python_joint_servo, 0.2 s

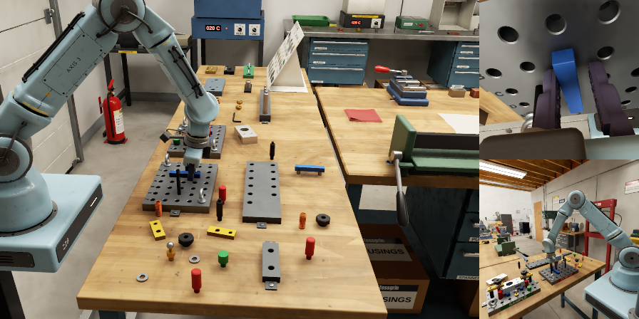R joints -28 39 3 112 -7 43 16, 440 237 24, -16 0 -99, 0 -100 0, 26. Torso joints 568. Base. Camera 617 -812 600, -4 89 -45, 100 5 2
arm.servo_j([-0.487, 0.680, 0.050, 1.962, -0.114, 0.742, 0.271])
arm.gripper.move(0.026)
torso.move(0.568)
base.move(0.000, 0.000, 0.000)

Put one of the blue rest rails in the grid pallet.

arm.servo_j([-0.491, 0.672, 0.049, 1.959, -0.117, 0.754, 0.272])
